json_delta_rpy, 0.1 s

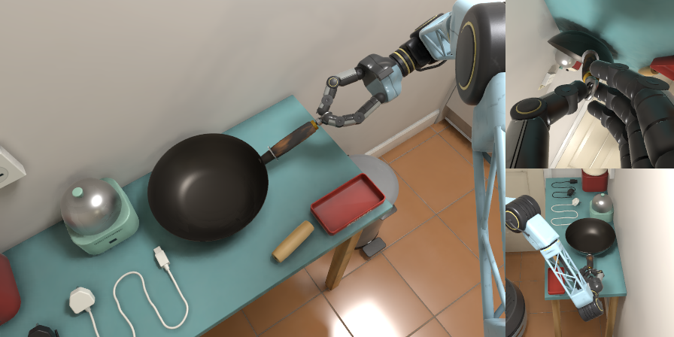R 760 104 135, -39 85 -35, -74 -52 -43, 3, tips 0 -15 176, 30 9 178, 0 11 179, -30 8 178. Base. Camera 189 244 894, 50 5 -86, -3 -100 -7

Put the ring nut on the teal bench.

{"arm": {"position": {"x": -0.4, "y": -0.2, "z": -0.3}, "rotation": {"roll": 3.3, "pitch": -8.0, "yaw": 2.8}, "grip": 0.00, "thumb": {"thumb_x": 0.0, "thumb_y": 2.5, "thumb_z": -1.6}, "index": {"index_x": 0.0, "index_y": -1.5, "index_z": 0.0}, "middle": {"middle_x": 0.0, "middle_y": -1.5, "middle_z": -1.6}, "ring": {"ring_x": 0.0, "ring_y": -1.4, "ring_z": 0.1}}}
